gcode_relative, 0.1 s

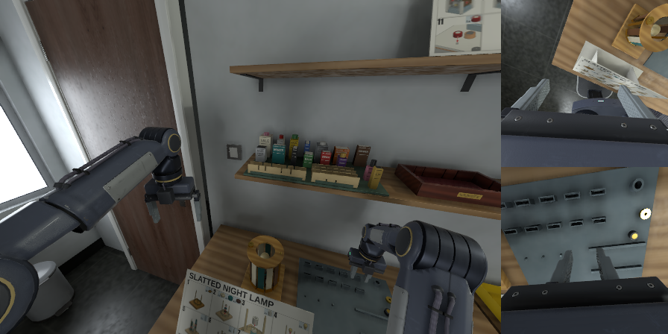R 476 -468 908, 0 1 -100, -39 -92 0, 37. L 457 185 1260, 0 0 -100, 0 -100 0, 110. Base. Camera 65 -6 1592, 91 -5 -41, -5 -100 0

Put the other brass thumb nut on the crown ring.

T1 G91 G1 X-2.6 Y-22.6 Z-9.3 A0.0 B0.1 C2.6 S37.4
